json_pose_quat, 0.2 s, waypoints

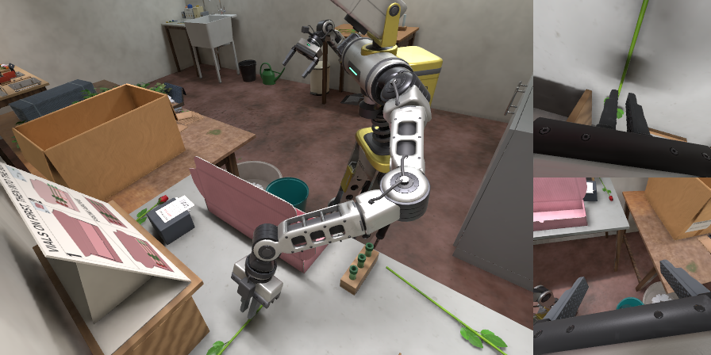R 251 -362 1129, 71 33 -63, 60 -75 28, 110. L 503 547 871, 33 19 -92, -71 70 -11, 14. Base. Camera 410 885 1535, 2 -78 -62, -99 6 -11
{"right": {"position": [0.251, -0.362, 1.129], "rotation": [0.016, -0.830, -0.352, -0.432], "gripper": 0.110}, "left": {"position": [0.503, 0.547, 0.871], "rotation": [0.194, -0.387, 0.901, 0.025], "gripper": 0.014}, "base": [0.000, 0.000, 0.000]}

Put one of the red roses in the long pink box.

{"left": {"position": [0.506, 0.548, 0.860]}}
